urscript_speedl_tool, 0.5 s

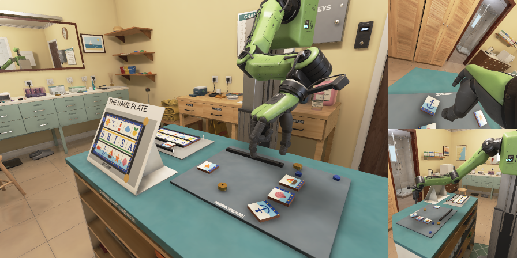R 168 206 435, -5 99 -10, -96 -8 -26, 42, tips 15 8 124, 15 85 125, 6 44 74, -10 40 66. Base. Camera 367, -1 32 95, 100 3 0

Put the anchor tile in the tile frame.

speedl(in_tool([-0.009, -0.008, 0.107, 0.00, 0.00, 0.00]), a=5)
rq_move(144)
set_thumb([0.000, 0.000, 0.000])
set_index([0.000, 0.000, 0.000])
set_middle([0.000, 0.000, 0.000])
set_ring([0.000, 0.000, 0.000])
set_base([0.000, 0.000, 0.000])
